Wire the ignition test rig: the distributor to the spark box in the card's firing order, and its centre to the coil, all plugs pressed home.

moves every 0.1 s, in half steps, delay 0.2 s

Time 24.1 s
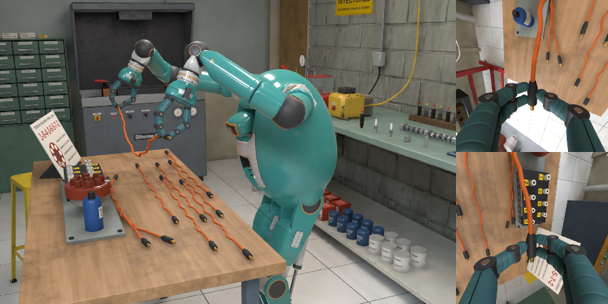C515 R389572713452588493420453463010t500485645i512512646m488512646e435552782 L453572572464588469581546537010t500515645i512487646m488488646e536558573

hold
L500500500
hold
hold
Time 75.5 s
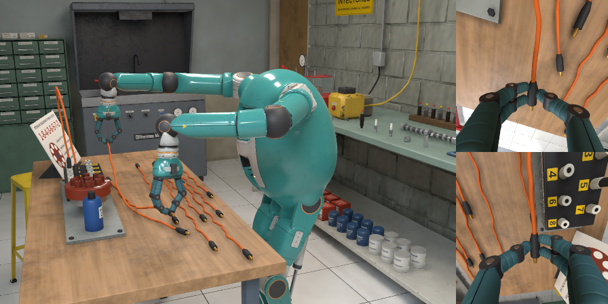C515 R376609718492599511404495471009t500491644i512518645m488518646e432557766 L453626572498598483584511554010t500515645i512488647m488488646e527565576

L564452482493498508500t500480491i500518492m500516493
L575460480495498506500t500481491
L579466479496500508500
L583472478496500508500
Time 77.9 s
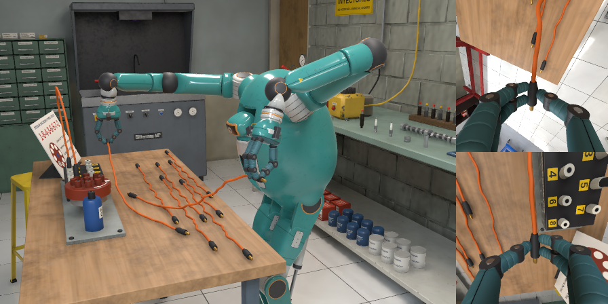C515 R376609718492599511404495471009t500491644i512518646m488518646e432558767 L515598555475591467577539551010t500515645i512488647m488488646e597522598

hold
hold
hold
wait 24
R500518507500502500500
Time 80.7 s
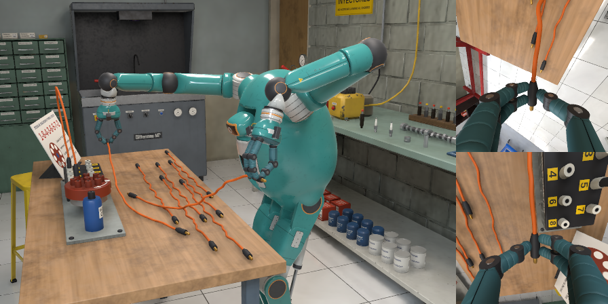C515 R376609718492599511404495471009t500491644i512518646m488518646e432558767 L515598555475591467577539551010t500515645i512488647m488488646e597522598

R501536512500504500500
R500556520500508500500
R502570526501510502500 L500500500
R503576528500510503500e505530526
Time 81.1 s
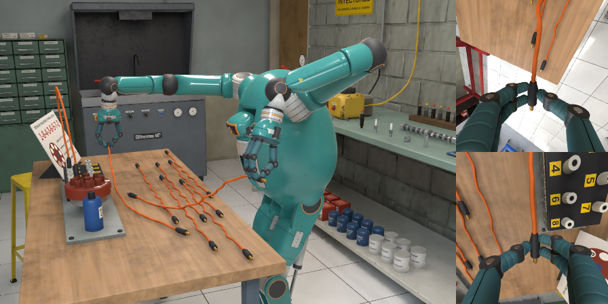C515 R376615720492599511404495474009t500491644i512518646m488518646e432560768 L515598555475591467577539551010t500515645i512488647m488488646e597522598

R503572525498510501500e505528524
R508566521500510500500t500518490i500484493m500486495
R513566520500510500500t500517491i500485494m500487495
R513556518498510501500
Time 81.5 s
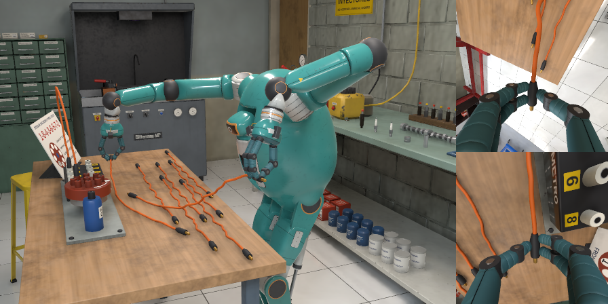C515 R377630726492599512402495481009t500491644i512518646m488518646e433566773 L515598555475591467577539551010t500515645i512488647m488488646e597522598

R515554516500508500500
R512550513500506500500
R506540508500504500500
R502526503
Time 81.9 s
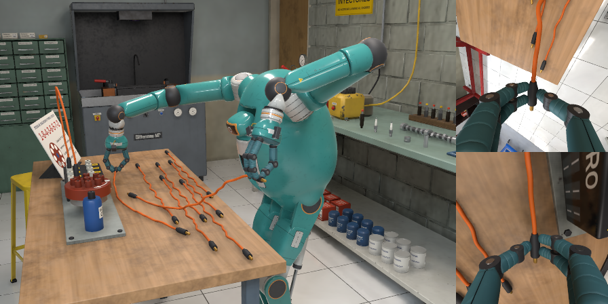C515 R380643730493599512401494488009t500491644i512518646m488518646e434573777 L515598555475591467577539551010t500515645i512488647m488488646e597522597

R501518502
hold
hold
hold
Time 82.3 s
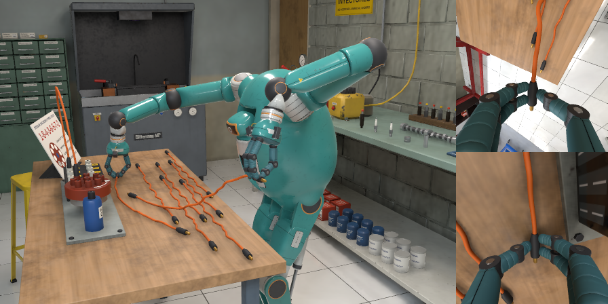C515 R381649731493599512401495489009t500491644i512518646m488518646e434577778 L515598555475591467577539551010t500515645i512488647m488488646e597522597

hold
hold
hold
Rt500509496i500492497m500494498
Rt500501500i500499500m500499500
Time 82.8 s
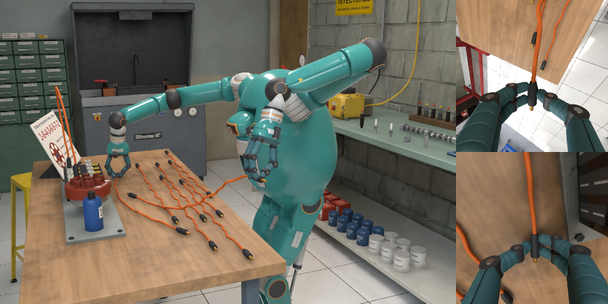C515 R381649731493599512401495489009t500491644i512518646m488518646e434577778 L515598555475591467577539551010t500515645i512488647m488488646e597522597

Rt500498500i500501500m500501500
Rt500497500i500503500m500503500
Rt500497500i500504500m500504500
Rt500489500i500507500m500507500
Rt500489500i500504500m500504500
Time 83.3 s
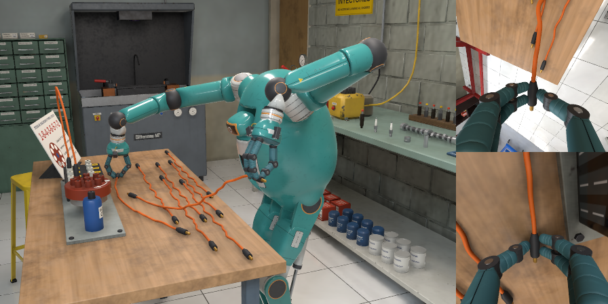C515 R381649731493599512401494489014t500488645i512520646m488520646e434577778 L515598555475591467577539551010t500515645i512488647m488488646e597522597

Ri500501500m500501500
Rt500496500i500498500
hold
R500494500
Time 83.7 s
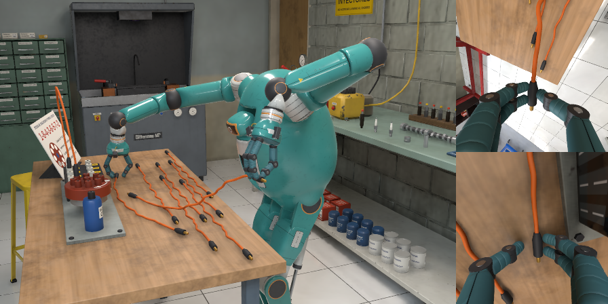C515 R381649731493599512401494489030t500478645i512525646m488525646e434577778 L515598555475591467577539551010t500515645i512488647m488488646e597522597

R500480500
R500462497m500499500
R504448492500498500500
R511452474500492500500e495470494
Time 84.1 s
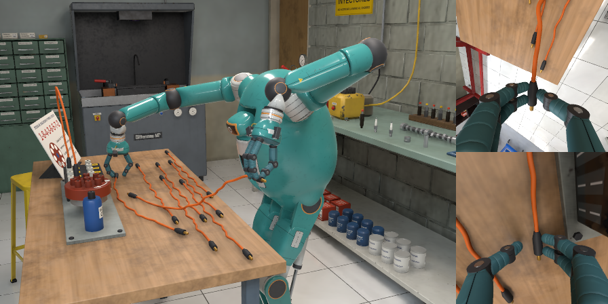C515 R381647730493599512401495489030t500476645i512523646m488524646e434576778 L515598555475591467577539551010t500515645i512488647m488488646e597522597

R521468445500482500500
R532486419500474500500
R539498404502468499500
R538502400502468499500
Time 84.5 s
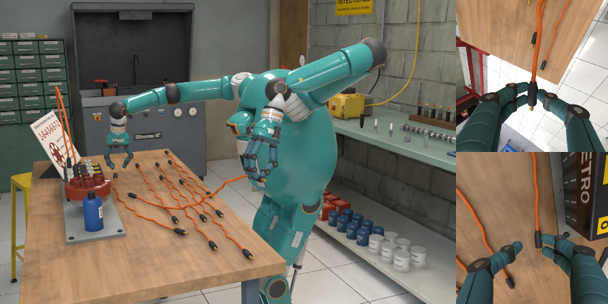C515 R383637724492599512402494482029t500476645i512523646m488523646e433571776 L515597555475591467577539551010t500515645i512488647m488488646e597522597

R538502400500468500500
R539502401500466500500
R539500399500466500500e502498429
R539502399500468500500e507496425
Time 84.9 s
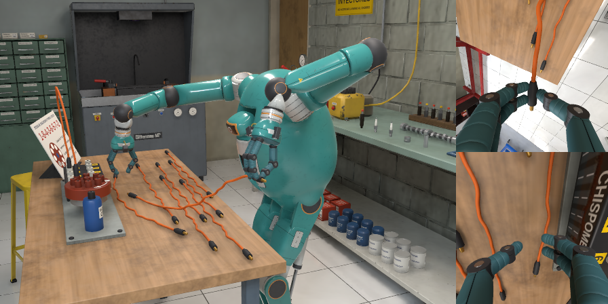C515 R392637703490599510409495459029t500476645i512523646m488523646e433572763 L515598555475591467577539551010t500515645i512488647m488488646e597522597

R539502401500468500500e513500423
R533500413498472501500e516500434
R525502437498480501500
R514502462500486500500
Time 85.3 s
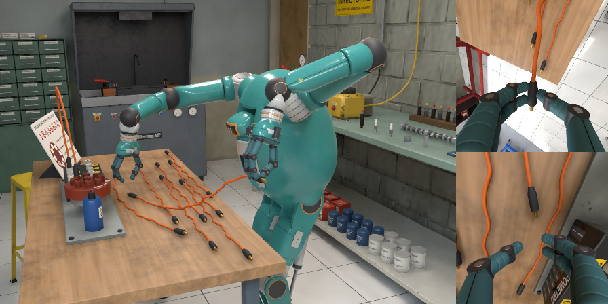C515 R401637681488599507422495437029t500476645i512523646m488523646e434572746 L515597555475591467577539551010t500515645i512488647m488488646e597522598

R505500484
hold
hold
hold
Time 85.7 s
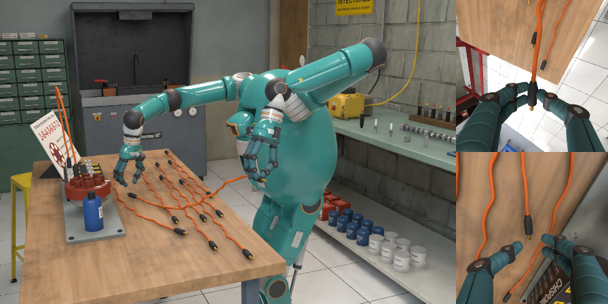C515 R404638671487599506430495429029t500476645i512523646m488523646e437572738 L515598555475591467577539551010t500515645i512488647m488488646e597522598

hold
hold
R512520493t500502500i500499500m500499500
R522540486499498498500t500503499
R520550487t500510497i500493498m500493498
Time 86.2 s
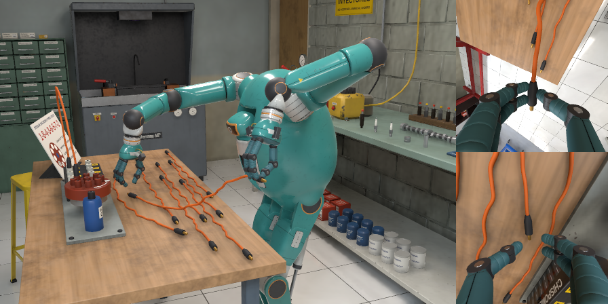C515 R405638671487599506430494429029t500476645i512523646m488523646e436572738 L515598555475591467577539551010t500515645i512488647m488488646e597522598

R509546496t500502500i500499500m500499500
R503536498t500508498i500494499m500494499
R500522500t500495502i500502502m500502502
Rm500502501
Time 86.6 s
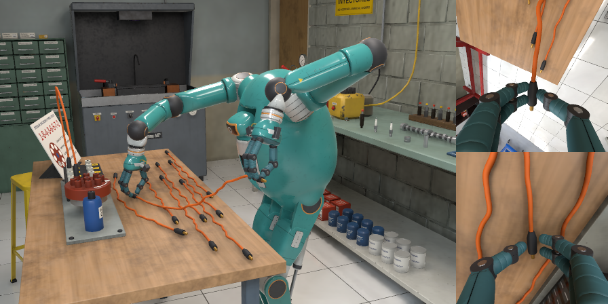C515 R408648669487599505430495429020t500482644i512519645m488520645e438578737 L515598555475591467577539551010t500515645i512488647m488488646e597522598

Rt500493502
Rt500493502i500504501m500501500
Rt500493502
R501506502t500492502i500504501
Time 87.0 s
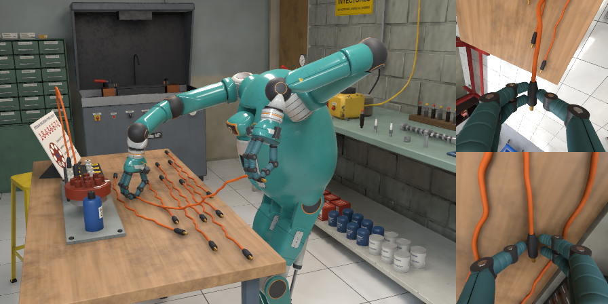C515 R408649669487599505430494429020t500482644i512519646m488521646e439579736 L515598555475591467577539551010t500515645i512488647m488488646e597522597

Rt500492503i500504501
Rt500492503
Rt500500502i500496501m500495500
Rt500502501i500495500
R501508502t500503501i500494500m500495500
Rt500504500i500493499m500495500
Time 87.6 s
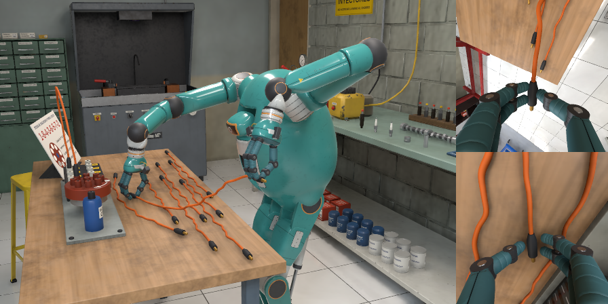C515 R408649669487599505430495429022t500481645i512521647m488519647e438579736 L515598555475591467577539551010t500515645i512488647m488488646e597522597

Rt500504500i500494499m500495500
Rt500505500i500494500m500501500
Rt500500501i500495500
Rt500508497i500494498m500493498
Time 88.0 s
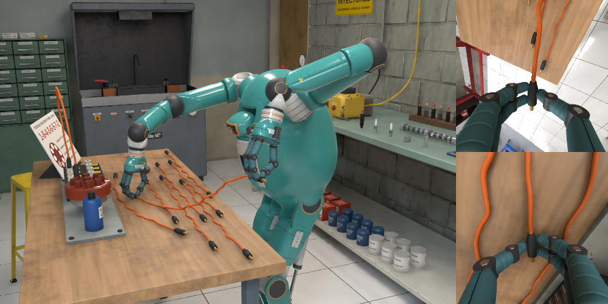C515 R409649669488599505430495429014t500483645i512515647m488514647e438579736 L515598555475591467577539551010t500515645i512488647m488488646e597522597

Rt500519491i500486493m500484494
Rt500528484i500479489m500477490
R500498500t500527485
R500470500i500479490
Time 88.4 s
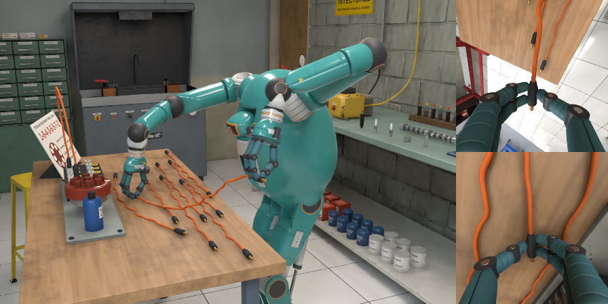C515 R408649669488599505430495429010t500485645i512513646m488512646e438579736 L515598555475591467577539551010t500515645i512488647m488488646e597522597

R500442500t500525487m500480491
R498430501t500520491i500484493m500485494
R503444500t500518491i500485493m500486494e494464505
R501472502
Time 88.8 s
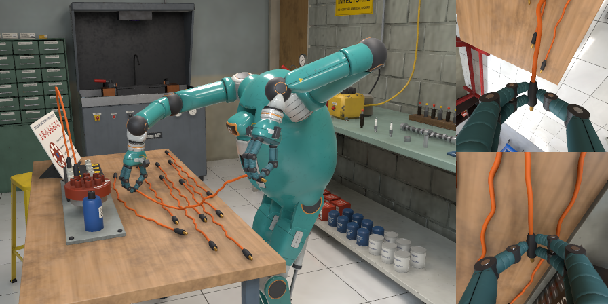C515 R408641669487599505430494429009t500486644i512512646m488512646e437576737 L515597555475591467577539551010t500515645i512488647m488488646e597522598

hold
hold
hold
hold
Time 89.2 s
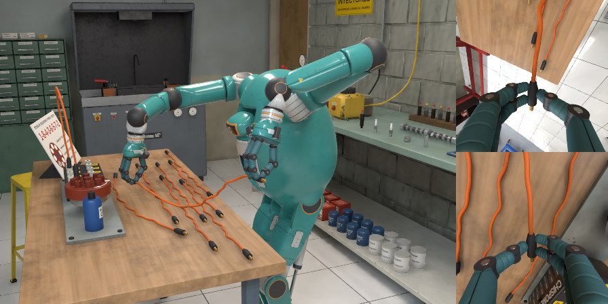C515 R408636669487599505430495429010t500485644i512513646m488512646e436571738 L515598555475591467577539551010t500515645i512488647m488488646e597522598

hold
hold
hold
hold
Lt500482492i500519491m500517492
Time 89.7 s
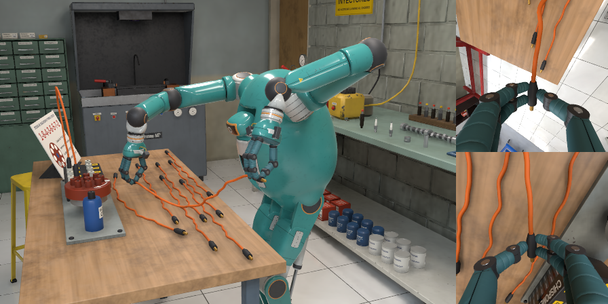C515 R408636669487599505430495429010t500485644i512513646m488512646e437571738 L515598555475591467577539551010t500515645i512488647m488488646e597522598

hold
hold
hold
Le494488505
Le487476510
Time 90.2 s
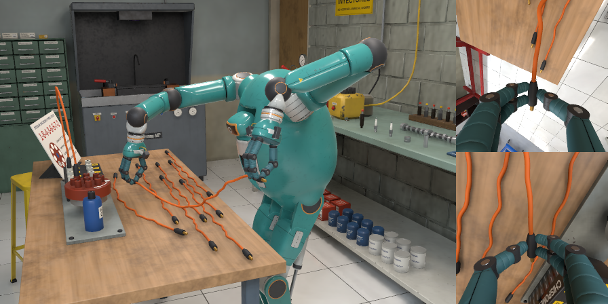C515 R408636669487599505430495429010t500485644i512513646m488512646e437571738 L515598555475591467577539551010t500515645i512488647m488488646e597522598

R500500500 Le486474511
Le484474512
Le484474512
R499494506496502501500 L494498505504500502500
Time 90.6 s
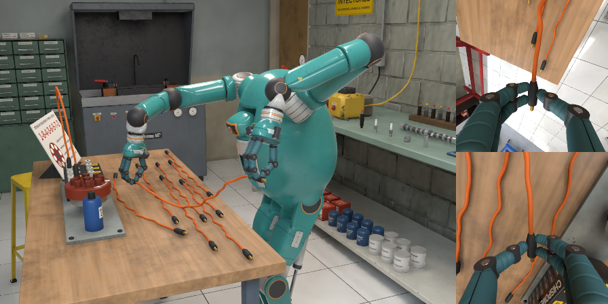C515 R408635669487599505430495429010t500485644i512513646m488512646e437571738 L515597555475591467577539551010t500515645i512488647m488488646e595518599

R498486514493506500500 L484494509508500507500
R498472531484512499500 L469490518513500510500t500480491i500518492m500515493
R497456547476516498500 L454484529519498516500
R493446558472520499500t500520491i500484493m500484493 L443480537523498521500
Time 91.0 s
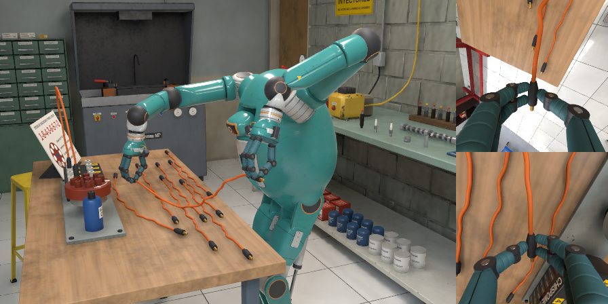C515 R408634670487599503429493430010t500485644i512513646m488512646e436571741 L513597556473591469576540552010t500515645i512488646m488488646e593515600

R494446559469522498500 L440478540524500522500
R495444561469522498500t500522489i500482492m500482492 L439478538524500522500
R495442561469520498500t500520491i500484493m500484493 L440480537527500523500
R495442561469520498500t500518492i500485494m500485494 L440480537527500523500
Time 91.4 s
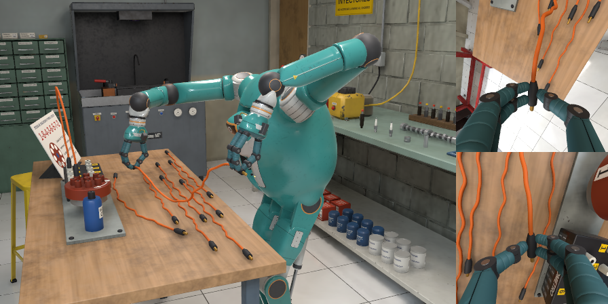C515 R407623681487598484419480444010t500485645i512513646m488512646e432569763 L501593563461590483570541559010t500515645i512488647m488488646e593519596

R497444560469522498500t500520491i500484493m500484493 L439480538524500522500
R497444560469522498500t500519491i500485493m500485494 L439480538524498522500
R495444561469522498500e536482595 L439480538527498523500
R494444559469520498500 L439480538527500523500
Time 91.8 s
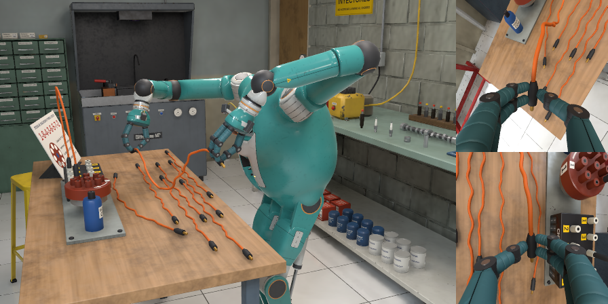C515 R406610694483592464412470464010t500485645i512513646m488512646e435568786 L487588572446584500562540567010t500515645i512489647m488488646e590524591

R496444558469520498500 L439480538524500522500
R497446560469522498500 L439480538524500522500
R497446560469522498500 L439480538525500524500
R496444558469520498500 L439480538524498522500
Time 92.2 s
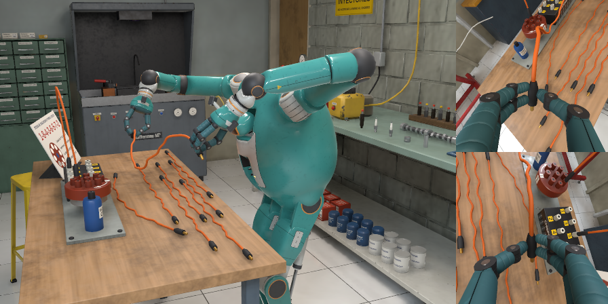C515 R404598707477581447407465487010t500485645i512513646m488512646e444564807 L473584581433573514555537575010t500516646i512489647m488488646e585529586

R496444558467520499500 L439482538525498521500
R496448552469522498500 L439484542525500521500
R495454544470522500500 L440484547524498522500
R491464529473520500500 L442486553520496520500
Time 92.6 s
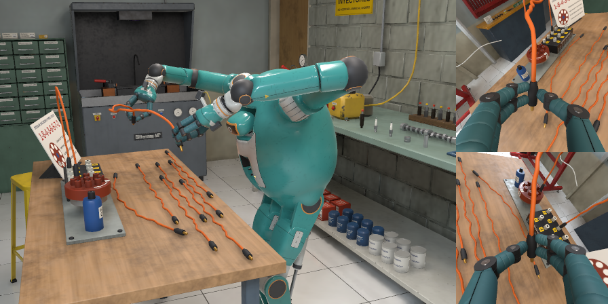C515 R403585719467567433407466511010t500485645i512513646m488512646e458557823 L459579589422557526549530582010t500516646i512489647m488489646e579535581

R487480510477520499500 L450492560517494517500
R486490498482518499500 L455496561515494514500
R491496494487512500500 L467496547512496509500
R494496495491508502500 L479494533508498507500
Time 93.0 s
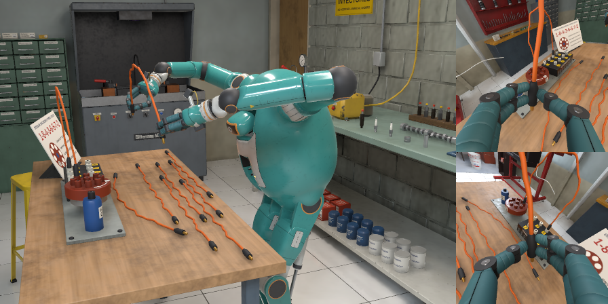C515 R401577726456553427410471533010t500485645i512513646m488512646e468550830 L446576601414540531543524587010t500516646i512489646m488489646e570540576

R495498496493508500500 L485498526505496504500
R495498496493508500500 L485500526505498504500
R495498496494506499500 L485498526505498504500
R495500494494506499500 L485500526505498504500
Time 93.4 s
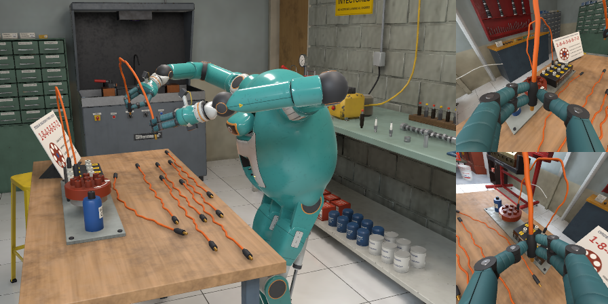C515 R399576725450547427413474542010t500485645i512513646m488512646e468551830 L441576609411533531539521590010t500516646i512489646m488489646e564542575

R495498494493506500500 L486498525505496504500
R492498493490510500500 L479500535508496507500
R488496491487516500500e492508496 L465496553510494510500
R486498488483518500500 L455496563514492512500
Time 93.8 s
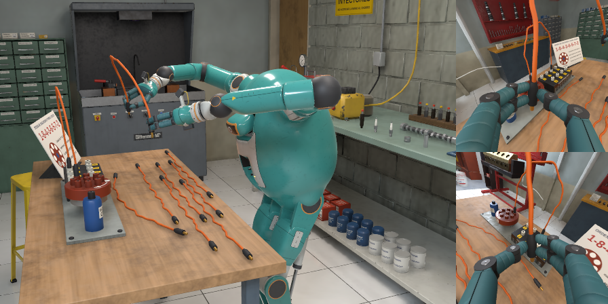C515 R398575723447544427415477548010t500485645i512513646m488512646e468552830 L437575615410530531537518591010t500516646i512489646m488489646e560546573

R483494483480520500500 L449494572516492515500i500517492m500514494
R481494481477522499500 L445494583517492517500e398624521
R480492483476526501500 L442492590519490516500t500478490i500518492m500515494
R479494485476526501500 L441492588519490516500t500479490
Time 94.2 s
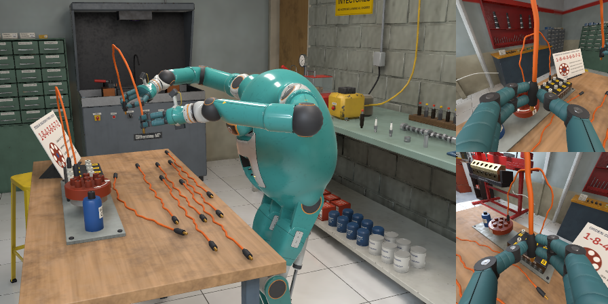C515 R395574721438536430422484561010t500485645i512513646m488512646e465557829 L428574629406519529531513594010t500515646i512489646m488489646e545567572

R475500483477522499500 L441500578515488514500t500477489i500519491m500516493
R466514481481520501500 L444512562513488510500t500474487i500521490m500518492e419584575
R447536479487514502500 L445528533509486506500t500477489i500519491m500516493e444558562
R435556479492508503500t500520491i500484493m500484493 L447544502504484499500
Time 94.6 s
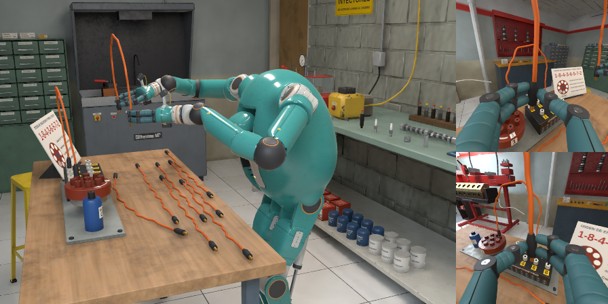C515 R390573717426525437434496575010t500485645i512513646m488512646e458573823 L414573647403504523523503597010t500515645i512489646m488488646e522592583

R427566479498504504500 L448552486501484494500t500480490i500517492m500514494
R423570477498502504500t500522489i500482492m500482492e484554452 L447554479500482493500e478538541
R422570478496502505500t500525487i500480490m500480490e485550449 L448556476500482493500e481544549
R422574478498504504500t500526486i500479490m500479490e487550445 L448558476500482493500t500478489i500518491m500515493
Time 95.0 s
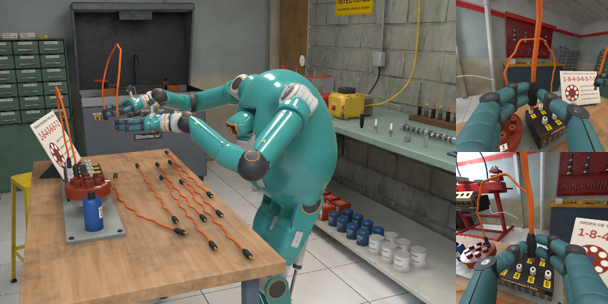C515 R376584712421519441440500580010t500485645i512513646m488512646e453589813 L402581650401503512512499599009t500515645i512489646m488488646e512603595

R423572480498504504500e486546441 L448556476500482493500t500476487i500520490m500517492
R425568479498502504500 L449554478500484493500t500473485i500522489m500519491
R435560479498502504500 L451550481501488494500t500478489i500519492m500516493
R446550478 L455542486500492497500t500479490i500518492
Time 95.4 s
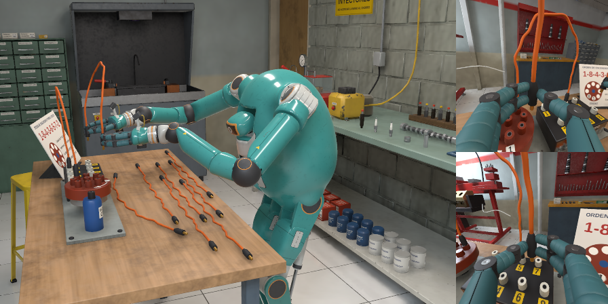C515 R359600707419515443442500582009t500486645i512512646m488512646e450599801 L391593644400508498498499600009t500515645i512489646m488488646e508610605

R459540478 L460538493t500480491i500517493m500514494
R469532481 L465532496500498500500t500479490i500519492m500515494
R476524485t500524487i500480490m500480490 L472524499t500480490i500517492m500514494e490508530
R483516490t500518491i500485493m500485493 L482516499e493510525
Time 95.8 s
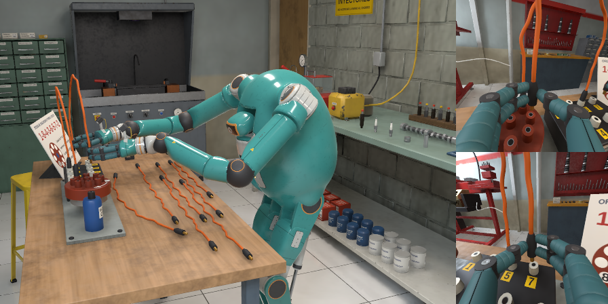C515 R347612702419514443443500582009t500486645i512512646m488512646e447605788 L380604641401511492492499600009t500515645i512488647m488488646e503613612

R492506496t500518492 L492508499e498506514
Le501504504
hold
R500500500
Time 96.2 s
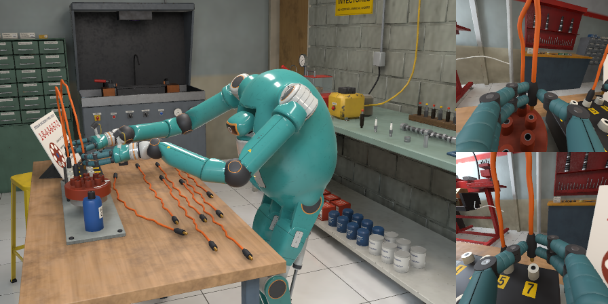C515 R343616700419514443443500582009t500485645i512513646m488512646e446606782 L376608641401511491491499600010t500515645i512488647m488488646e502614617

hold
hold
hold
hold
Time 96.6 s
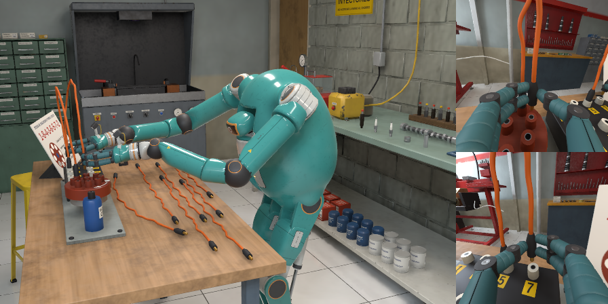C515 R343615700419514443443500582010t500485645i512512646m488512646e446606782 L376608641401511491491499600010t500515645i512488647m488488646e502614617

hold
hold
hold
hold
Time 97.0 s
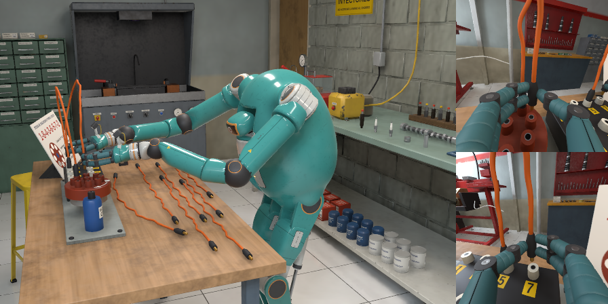C515 R343615700419514443443500582010t500485645i512512646m488512646e446606782 L376607641401511491491499600010t500515645i512488647m488488646e502614617

hold
R504506502503500500500 L504508502499500496500
R505514504504500499500 L508518501501500494500
R502518503 L503518500
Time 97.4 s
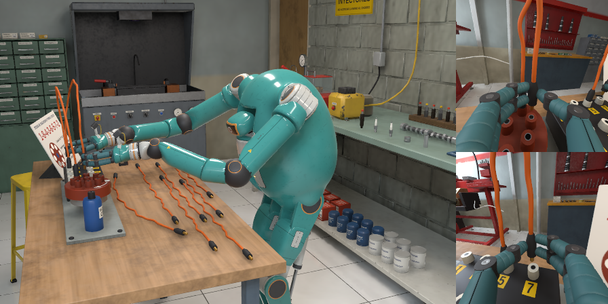C515 R343615700419513443443500582010t500485645i512512646m488512646e446606782 L376607641401511491491499600010t500515645i512488647m488488646e502614617

R497516500502500499500 L497518500
R495514496 L494514499
R495512496 L496514501
R499514498 L498516501499500498500
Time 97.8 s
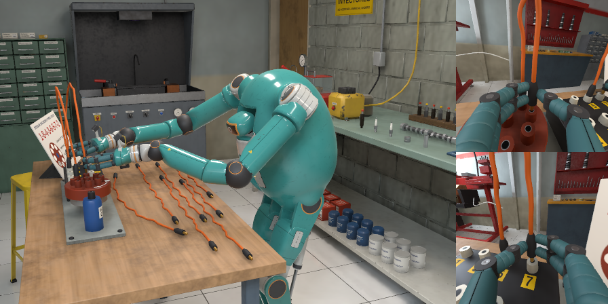C515 R343619700419515444443498582010t500485645i512512646m488512646e447606782 L377611641401514491491499600010t500515645i512488647m488488646e502615617

R500520500 L500520500t500478490i500518492m500515494
Rt500521489i500483492m500483492 L499518498t500476487i500520490m500517492
Rt500524487i500481491m500481491 Lt500473485i500522489m500519491
Rt500526486i500479490m500479490 Lt500472484i500523488m500520490
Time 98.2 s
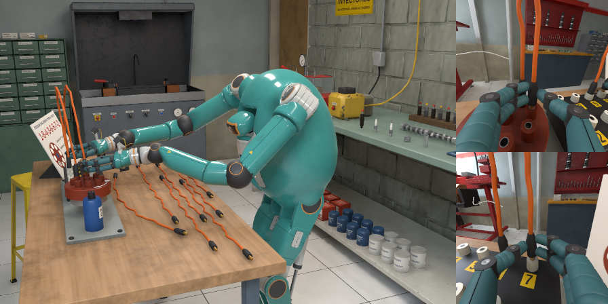C515 R343621700419515444443498582010t500485645i512512646m488512646e447608781 L376614641401514491491500600009t500515645i512488647m488488646e503616619

R500506500
Rt500526486
L497508500
R497514500 L497514500
